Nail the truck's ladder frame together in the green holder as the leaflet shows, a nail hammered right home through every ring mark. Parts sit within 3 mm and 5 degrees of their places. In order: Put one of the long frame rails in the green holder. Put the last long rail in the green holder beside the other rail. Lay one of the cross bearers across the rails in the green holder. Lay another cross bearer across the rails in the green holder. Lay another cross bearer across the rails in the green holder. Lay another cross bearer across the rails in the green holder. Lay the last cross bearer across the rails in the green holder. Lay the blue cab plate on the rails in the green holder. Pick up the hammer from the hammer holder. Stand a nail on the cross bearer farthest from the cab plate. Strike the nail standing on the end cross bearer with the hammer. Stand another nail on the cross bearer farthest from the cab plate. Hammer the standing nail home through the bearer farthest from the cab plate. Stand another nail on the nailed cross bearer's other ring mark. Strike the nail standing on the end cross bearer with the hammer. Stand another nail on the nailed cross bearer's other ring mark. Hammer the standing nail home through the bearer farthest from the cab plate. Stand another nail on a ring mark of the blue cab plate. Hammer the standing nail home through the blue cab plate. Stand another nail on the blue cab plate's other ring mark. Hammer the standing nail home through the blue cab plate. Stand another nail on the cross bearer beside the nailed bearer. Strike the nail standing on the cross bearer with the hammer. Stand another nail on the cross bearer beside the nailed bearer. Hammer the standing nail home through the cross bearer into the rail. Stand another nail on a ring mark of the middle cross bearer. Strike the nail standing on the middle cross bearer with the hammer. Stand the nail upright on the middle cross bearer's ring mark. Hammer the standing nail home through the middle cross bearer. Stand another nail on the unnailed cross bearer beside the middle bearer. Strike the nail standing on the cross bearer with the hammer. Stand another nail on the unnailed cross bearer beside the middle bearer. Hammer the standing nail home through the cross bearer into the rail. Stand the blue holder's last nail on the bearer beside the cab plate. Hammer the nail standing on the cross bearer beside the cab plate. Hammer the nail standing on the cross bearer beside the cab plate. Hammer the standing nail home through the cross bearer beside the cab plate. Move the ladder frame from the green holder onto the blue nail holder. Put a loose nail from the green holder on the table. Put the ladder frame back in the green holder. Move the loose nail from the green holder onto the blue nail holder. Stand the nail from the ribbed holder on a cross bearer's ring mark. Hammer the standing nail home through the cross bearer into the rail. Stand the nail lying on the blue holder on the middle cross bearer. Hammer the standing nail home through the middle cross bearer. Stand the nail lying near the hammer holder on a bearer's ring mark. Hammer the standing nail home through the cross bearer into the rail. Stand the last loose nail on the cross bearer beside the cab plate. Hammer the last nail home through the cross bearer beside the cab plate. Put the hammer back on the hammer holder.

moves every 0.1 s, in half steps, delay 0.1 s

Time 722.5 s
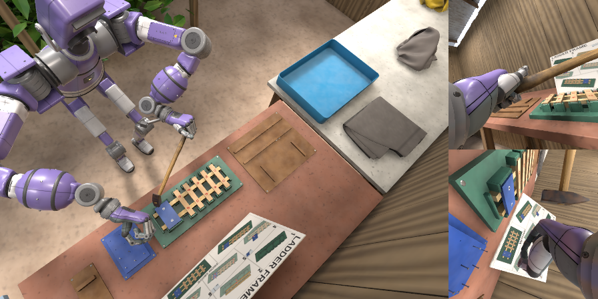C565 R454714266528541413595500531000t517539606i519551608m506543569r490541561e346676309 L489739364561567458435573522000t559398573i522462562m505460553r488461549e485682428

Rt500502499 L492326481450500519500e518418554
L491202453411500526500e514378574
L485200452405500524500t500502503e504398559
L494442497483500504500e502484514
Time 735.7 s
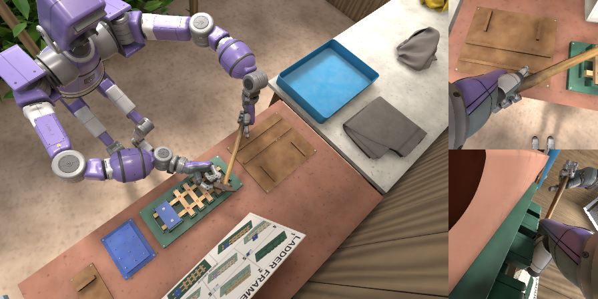C565 R509729318559515421581497559000t517540606i519551608m507544568r490541560e392700323 L525730385432572489428436525000t564404578i522462563m505459552r488459547e491673454

L500502502500500496500
L500500502500500496500
hold
hold
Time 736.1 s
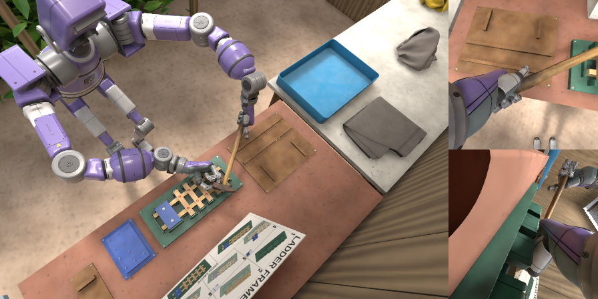C565 R509729318559515421581497559000t517540606i519551608m507544568r490541560e392701323 L525730385433574490426437524000t564404578i522462562m505459552r488459547e491673454

L500500500
hold
L500502500
hold
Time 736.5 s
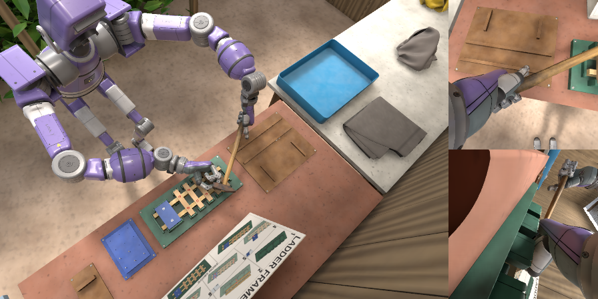C565 R509729318559515420581497559000t517540606i519551608m507544568r490541560e392701323 L525730385433574490426437524000t564404578i522462562m505459552r488459547e491673454

hold
hold
R500500502
R500502502
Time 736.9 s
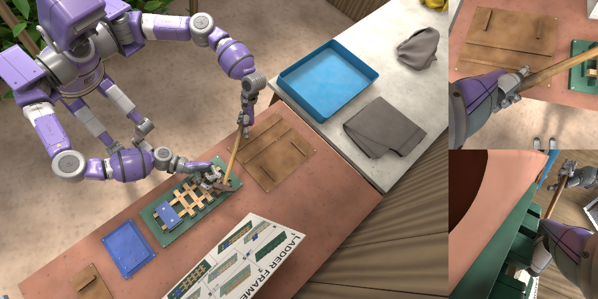C565 R509729318559515420581497559000t517540606i519551608m507544568r490541560e392700323 L525731385433574490426437524000t565404578i522462562m505459552r488459547e491673454

Rt502503499
R500502500
hold
hold
